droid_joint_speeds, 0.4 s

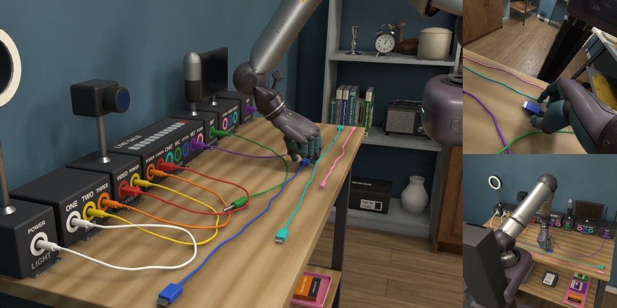R joints 21 62 24 94 146 -73 33, 404 -85 820, -3 -29 -96, -100 8 0, 17, tips 14 24 124, 15 70 125, 7 44 74, -10 40 66, -21 39 59. Torso joints 727. Base. Camera 184 998 1196, 33 -89 -32, -94 -35 0

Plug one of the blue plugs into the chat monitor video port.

[0.00, 0.03, -0.01, -0.02, -0.01, 0.01, 0.00, 0.82, 0.000, 0.000, 0.000, 0.000, 0.000, 0.000, 0.000, 0.000, 0.000, 0.000, 0.000, 0.000, 0.000, 0.000, 0.000, 0.000, 0.000, 0.000, 0.000]
